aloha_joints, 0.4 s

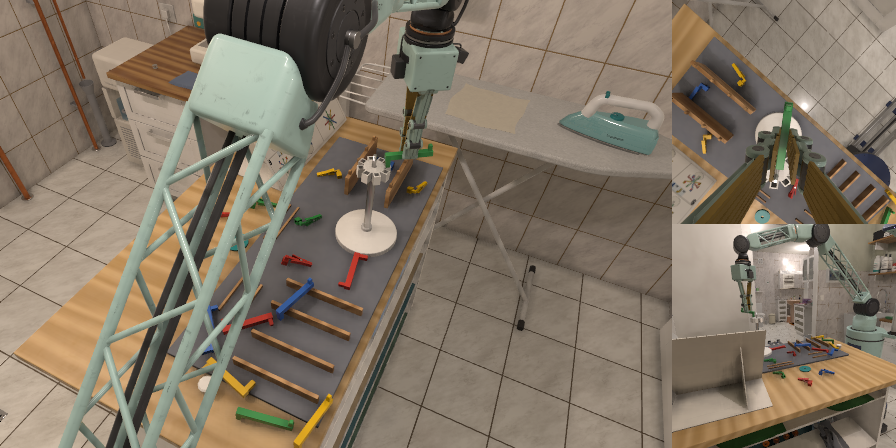R joints 14 41 66 -1 75 53, 919 -221 1125, -2 0 -100, -92 -39 2, 12. Torso joints 60. Base. Camera 70 -247 1726, 68 15 -72, 24 -97 3
[0.240, 0.710, 1.143, -0.010, 1.306, 0.932, 0.07, 0.060, 0.000, 0.000, 0.000]

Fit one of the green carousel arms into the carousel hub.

[0.239, 0.709, 1.154, -0.010, 1.281, 0.947, 0.00, 0.060, 0.000, 0.000, 0.000]
